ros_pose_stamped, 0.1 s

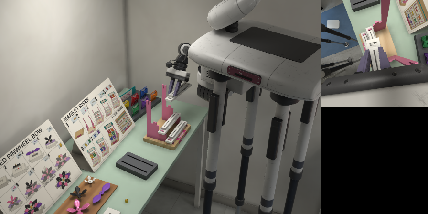R 501 -53 1020, -5 49 -87, 100 9 -1, 21. Base. Camera -627 1397 2113, 54 -65 -54, -77 -64 0
pose: {position: {x: 0.5007, y: -0.0530, z: 1.0197}, orientation: {x: -0.652, y: -0.714, z: -0.168, w: 0.190}}
gripper: {position: 0.0214}
base: {forward: 0.0000, left: 0.0000, turn_left: 0.000}

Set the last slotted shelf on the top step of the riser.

pose: {position: {x: 0.5036, y: -0.0103, z: 0.9990}, orientation: {x: -0.612, y: -0.749, z: -0.158, w: 0.199}}
gripper: {position: 0.0005}
